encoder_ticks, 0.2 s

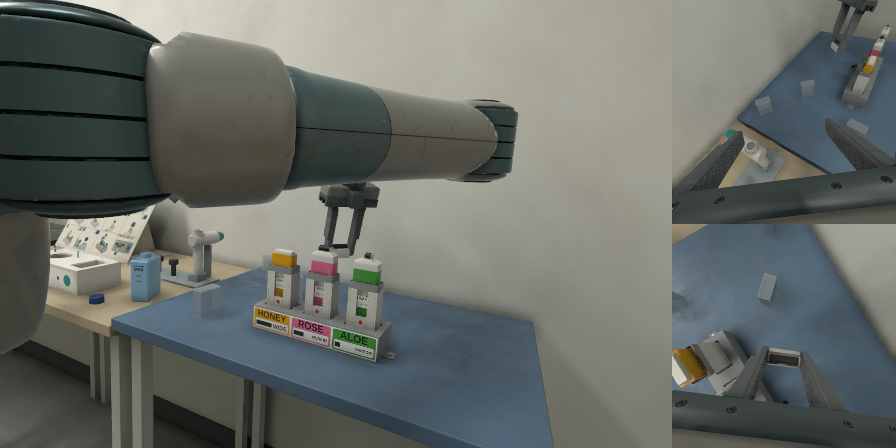R joints 95 35 -91 85 -87 77 4, 730 -172 942, 17 18 -97, 72 -69 0, 50. L joints 55 50 -26 99 89 -80 160, 694 286 1035, 44 -63 -64, -82 -57 1, 128. Torso joints 637. Base. Camera -88 -473 1130, 92 35 -14, 37 -93 7
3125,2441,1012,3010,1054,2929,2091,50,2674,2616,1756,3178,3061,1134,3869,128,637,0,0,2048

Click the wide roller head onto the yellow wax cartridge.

3189,2434,1020,3027,1066,2982,2250,38,2675,2616,1756,3178,3062,1133,3869,128,636,0,0,2048
